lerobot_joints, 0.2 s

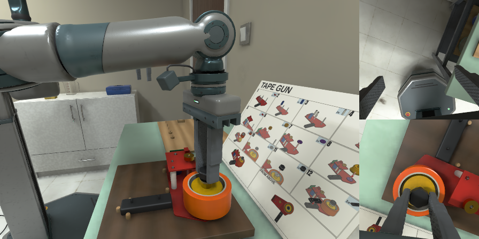R joints 125 103 -117 73 -100 95 164, 302 -857 112, 0 0 -100, 23 97 0, 33. L joints 97 14 -85 92 -83 96 -101, 589 -12 240, 0 0 -100, 0 -100 0, 128. Torso joints 688. Base. Camera 57 -1098 334, 57 77 -30, 80 -60 -3
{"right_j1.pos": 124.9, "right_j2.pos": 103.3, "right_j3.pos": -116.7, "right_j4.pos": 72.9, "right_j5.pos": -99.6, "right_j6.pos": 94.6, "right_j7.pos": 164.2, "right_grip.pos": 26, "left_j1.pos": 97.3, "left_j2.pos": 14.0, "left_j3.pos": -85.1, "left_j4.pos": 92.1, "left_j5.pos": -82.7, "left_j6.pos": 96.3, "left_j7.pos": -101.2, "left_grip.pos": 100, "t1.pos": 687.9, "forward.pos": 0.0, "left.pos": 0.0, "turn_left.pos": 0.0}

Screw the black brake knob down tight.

{"right_j1.pos": 124.9, "right_j2.pos": 103.3, "right_j3.pos": -116.8, "right_j4.pos": 72.7, "right_j5.pos": -99.5, "right_j6.pos": 94.5, "right_j7.pos": 164.0, "right_grip.pos": 38, "left_j1.pos": 97.3, "left_j2.pos": 14.0, "left_j3.pos": -85.1, "left_j4.pos": 92.1, "left_j5.pos": -82.7, "left_j6.pos": 96.3, "left_j7.pos": -101.2, "left_grip.pos": 100, "t1.pos": 687.9, "forward.pos": 0.1, "left.pos": 0.0, "turn_left.pos": 0.0}
